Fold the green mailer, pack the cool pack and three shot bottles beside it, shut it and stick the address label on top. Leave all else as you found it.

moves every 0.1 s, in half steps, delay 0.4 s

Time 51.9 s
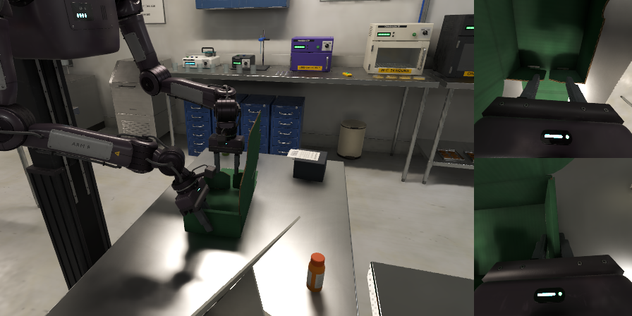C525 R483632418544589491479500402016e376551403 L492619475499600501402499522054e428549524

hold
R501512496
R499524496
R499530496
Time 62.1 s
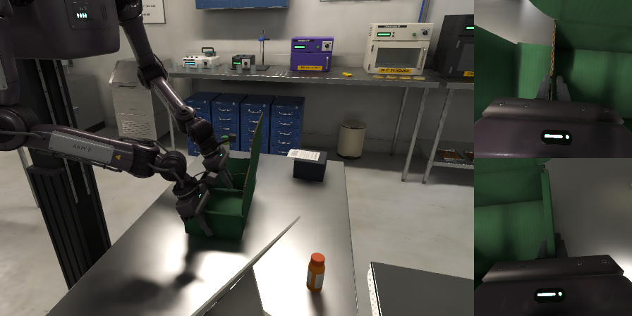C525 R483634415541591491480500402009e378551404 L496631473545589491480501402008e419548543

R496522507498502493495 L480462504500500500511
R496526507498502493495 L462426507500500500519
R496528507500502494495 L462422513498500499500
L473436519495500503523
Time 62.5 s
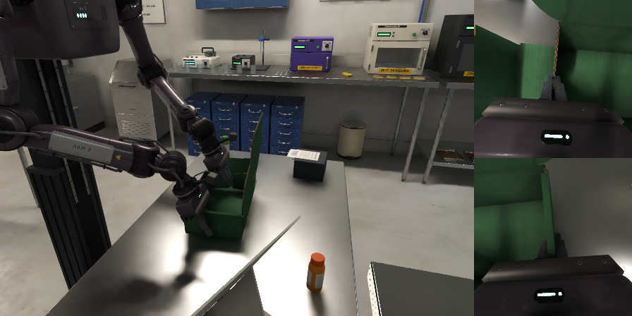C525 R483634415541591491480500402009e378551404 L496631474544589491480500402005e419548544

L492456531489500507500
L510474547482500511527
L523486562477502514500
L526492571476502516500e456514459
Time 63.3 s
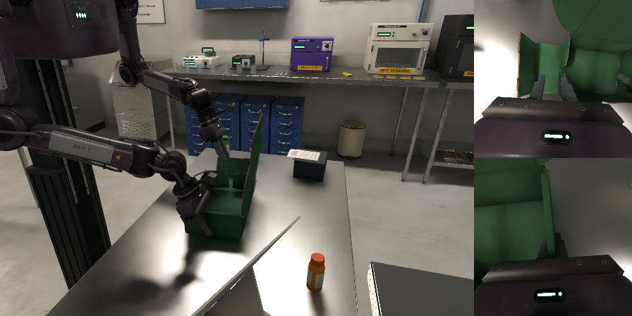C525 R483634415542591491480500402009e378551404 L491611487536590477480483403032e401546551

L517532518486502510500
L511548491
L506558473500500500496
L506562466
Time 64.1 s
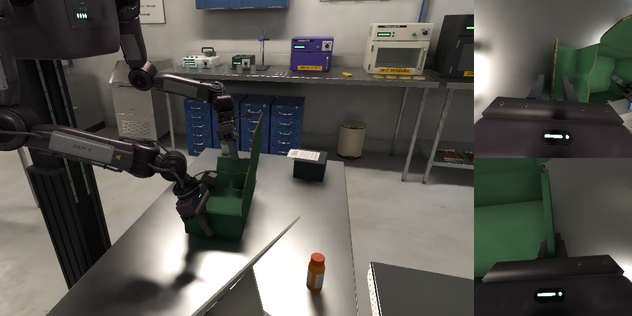C525 R483634416541591491480500402009e378551404 L499622501521586454483457411035e411549544

hold
hold
L500494492516500497500
L500478481549500490500
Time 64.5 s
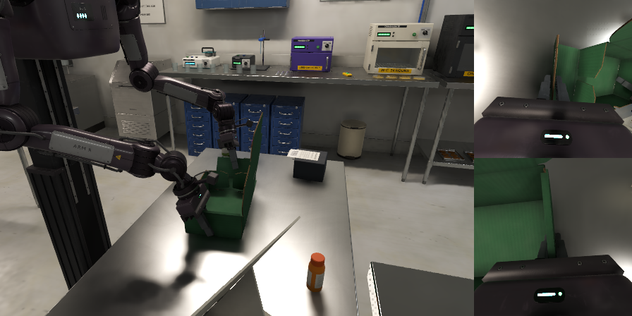C525 R483634416541591491480500402009e378551404 L500627498521586454483457411004e413549542

L497466470569500486500
L494466467562500488500
L494472467549500490500e554488521
L494476465545500491500e574488504
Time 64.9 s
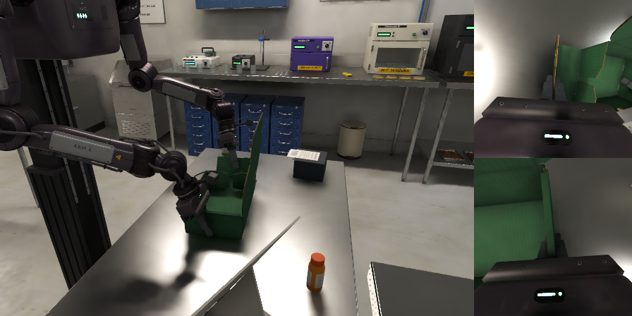C525 R483634416541591491480500402009e378551404 L500626498523590464482467407002e412549542

L492470460540500494500
L491464455531500495500
L490464453516500497500
L490468453500500500500
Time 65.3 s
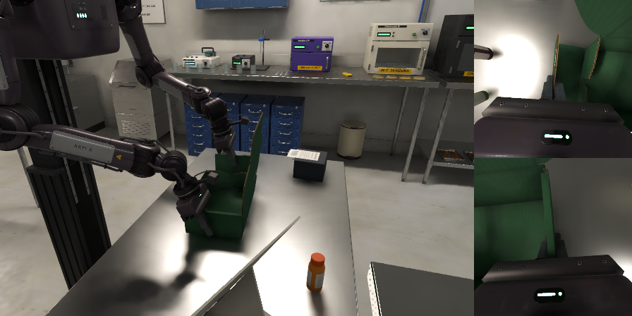C525 R483634416541591491480500402009e378551404 L499620492532594509482516403002e417547548

L492474453489500503500
L491480455482500503500
L491488455480500502500
L493492456480500502500
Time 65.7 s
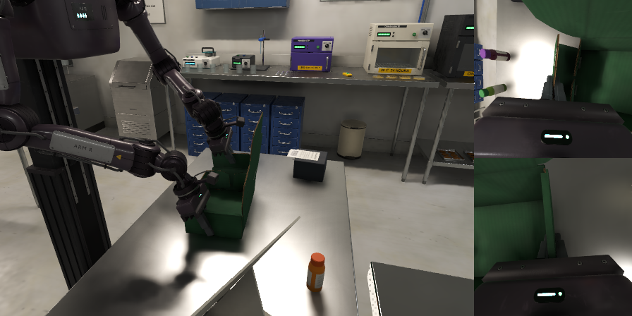C525 R483634416541591491480500402009e378551404 L497612484535589529483537409002e434544545

L494496471485500502500
L499498491489500501500
L503502511485500502500
L509504538478500504524
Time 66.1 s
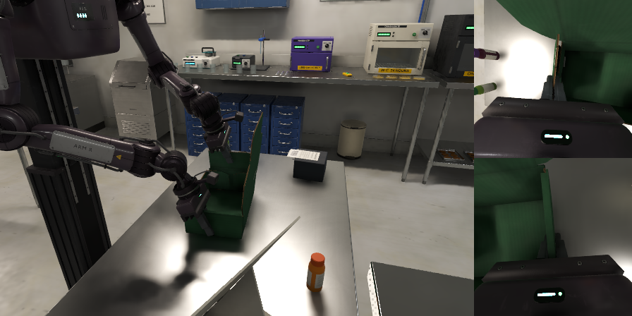C525 R483634416541591491480500402009e378551404 L495608474533593518482525405002e431546541

L513512559474500504500
L513522565472498504528
L508520547480498502500
L503512518
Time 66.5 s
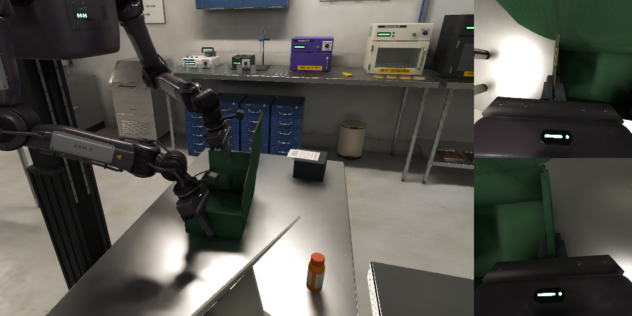C525 R483634416541591491479500402009e378551404 L496608475531595509481515403002e425548540

L503502503
L499498502500498500506
L500468506497500501500
R495526503499500491500 L503432511496500501505
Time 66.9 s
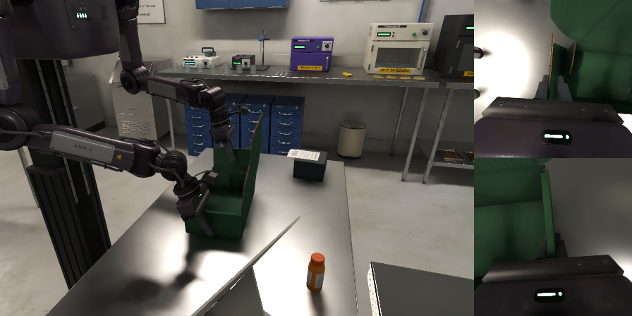C525 R483634416541591491480500402009e378551404 L497611486529596493481499402025e406551536

L505428516493500502500
L504446520491500503500
L502472513
L501492504e506500494
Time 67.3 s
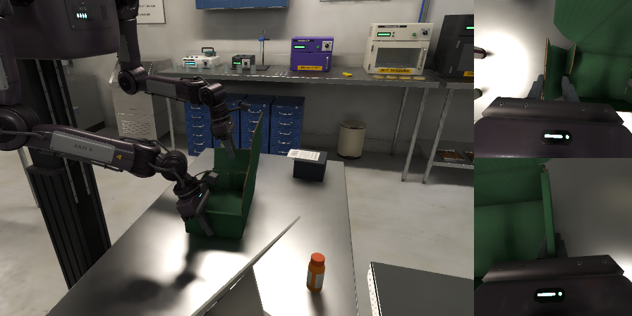C525 R483634416541591491480500402009e378551404 L498606487528596492481497402041e404551535

Le517502512
L501500503e519502514
Le520500515
Le522500515
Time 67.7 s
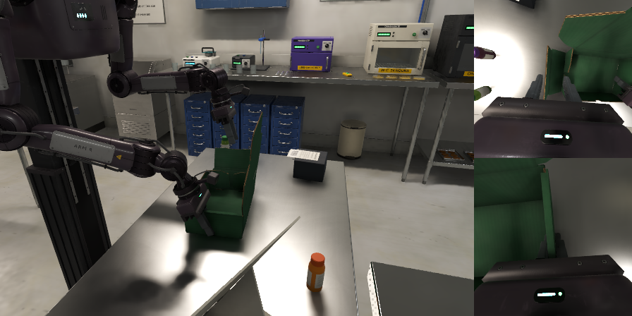C525 R483634416541591491480500402009e378551404 L498597490527595487481492402041e399551524

L501502504495500503505e518500497
L507508525484500505500e505502443
L508512534477500507500e509502419
L500512519484502505500e517500466
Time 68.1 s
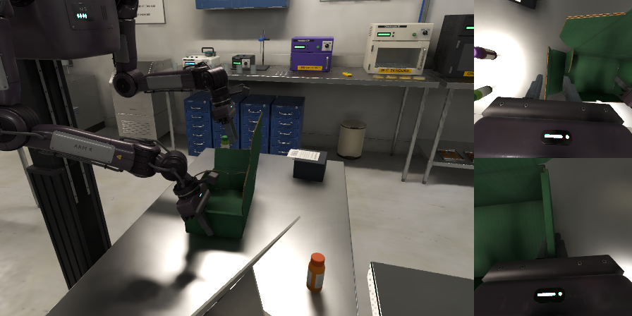C525 R483634416541591491480500402009e378551404 L498596490527595488481493402041e403552527

Le521500526
L499500504500500500500e522502555
Le522498564
Le523494566
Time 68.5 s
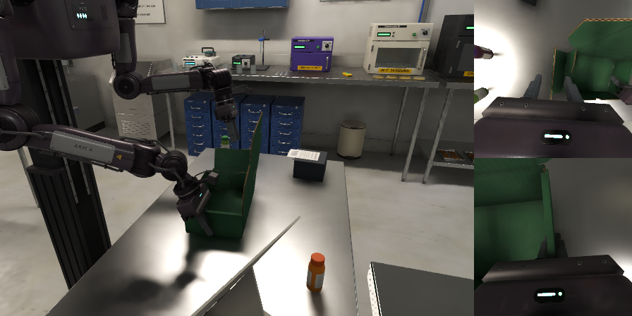C525 R483634416541591492480500402009e378551404 L500598495524594476482480404046e405552519

Le525488569
Le526484571
L499500497e528478572
Le530474570
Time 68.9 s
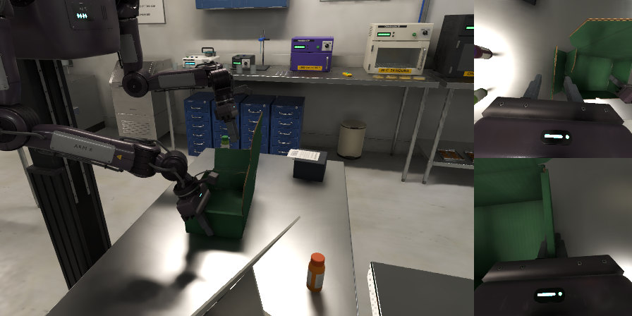C525 R483635416541591491480500402009e378551404 L500598496524594475482479404046e410552528

Le533470567
Le537466564
Le538462560
L501502504495500503507e534458559
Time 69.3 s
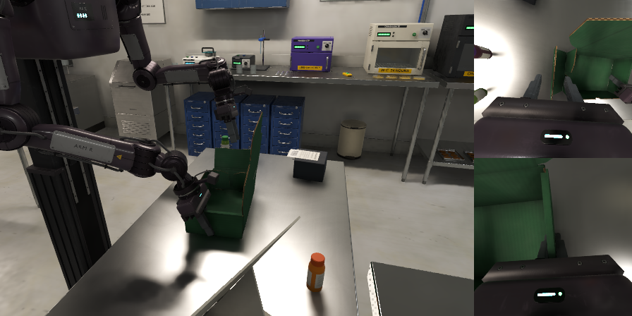C525 R483635416541591491480500402009e378551404 L499598496524594476482480404046e415548544

L504516528479500506500e511460558
L508526549468502509500
L506516535477502505500
L503502511
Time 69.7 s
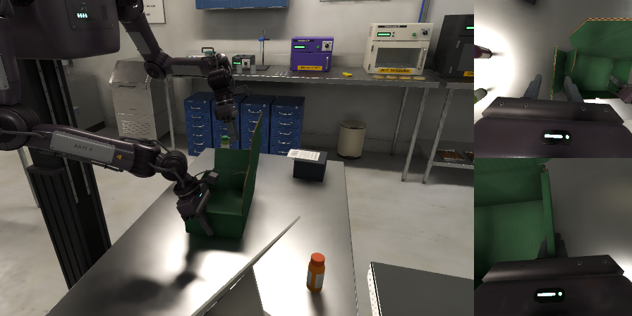C525 R483635416541591491480500402009e378551404 L499598496524594475482479404046e423541558

hold
L499500496500500500500
hold
hold
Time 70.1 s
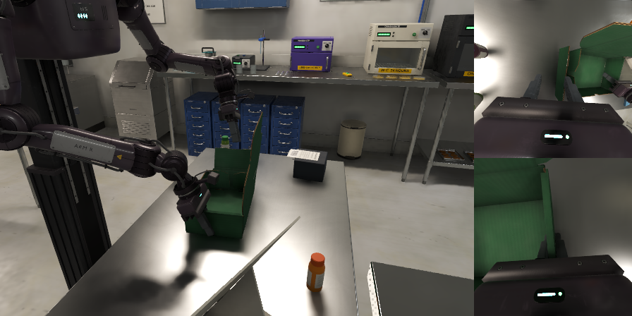C525 R483635416541591491480500402009e378551404 L501602503519590460483463409046e423535567

hold
hold
hold
hold
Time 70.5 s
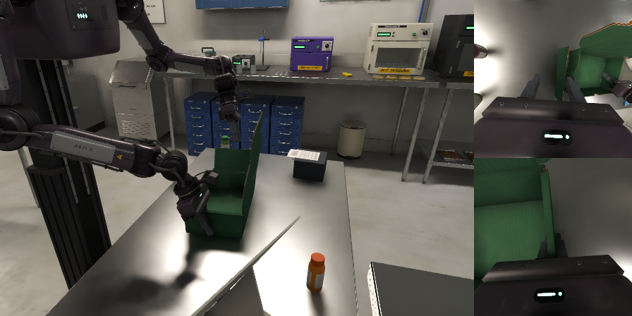C525 R483634416541591491480500402009e378551404 L501602503519590460483463409053e423535567

L499498497
L499498496
hold
hold
L498504499497500501500
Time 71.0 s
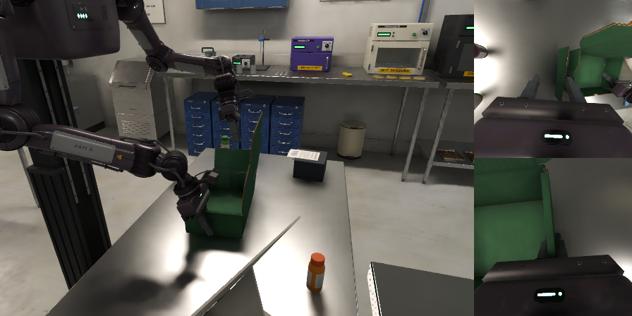C525 R483635416541591491480500402009e378551404 L501602503519590460483463409053e423535567

R493526502 L500524506489500501500
L503548511479498502500
L500560506478498504500
L499558497482500503500
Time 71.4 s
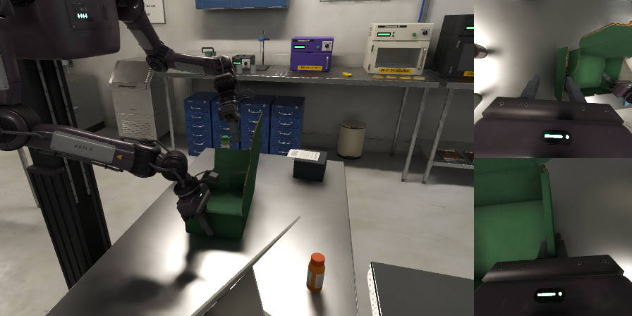C525 R483634416541591491480500402009e378551404 L501602503519590460483463409053e423535567

L498558485485500500500
L495554475489500501500
L493530468
L493502462
